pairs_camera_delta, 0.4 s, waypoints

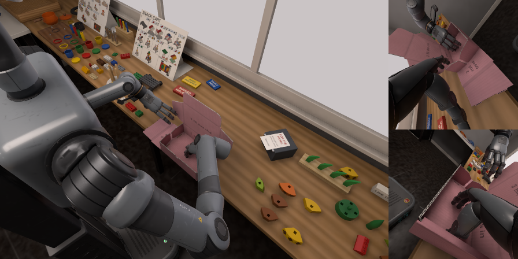R 7 141 1023, 1 60 80, -73 -54 42, 76, tips 17 1 124, 28 93 125, 6 93 125, -17 93 121. L -173 -79 1094, 22 33 92, -80 -48 36, 96, tips 17 37 106, 32 -130 106, 6 -131 107, -21 -131 104. Base. Camera 1710, 0 -62 -79

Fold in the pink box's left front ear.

R: position x=+0 y=+5 z=+4 rotation rx=-0.9 ry=+0.4 rz=+0.4 grip=+2 thumb thumb_x=+0 thumb_y=+0 thumb_z=+0 index index_x=+0 index_y=+0 index_z=+0 middle middle_x=+0 middle_y=+2 middle_z=+1 ring ring_x=+0 ring_y=+0 ring_z=+0 | L: position x=+26 y=-23 z=+18 rotation rx=+0.1 ry=+0.1 rz=-0.1 thumb thumb_x=+0 thumb_y=+0 thumb_z=+0 index index_x=+0 index_y=+0 index_z=+0 middle middle_x=+0 middle_y=+0 middle_z=+0 ring ring_x=+0 ring_y=+0 ring_z=+1 | base forward=+0 left=+0 turn_left=+0.0
